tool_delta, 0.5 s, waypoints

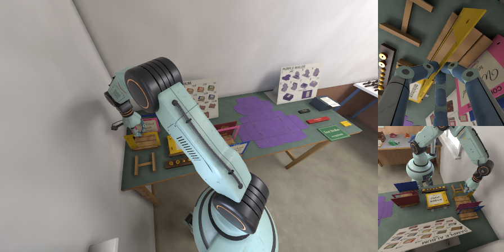R -284 585 443, 12 99 -6, -18 8 98, 3, tips 0 -12 147, 6 4 147, -7 4 147. Base. Head -43 50. Camera 731, 0 76 65, 100 0 0

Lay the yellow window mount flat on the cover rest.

R498498482500500500499t500515493i485491488m519490488 E501500
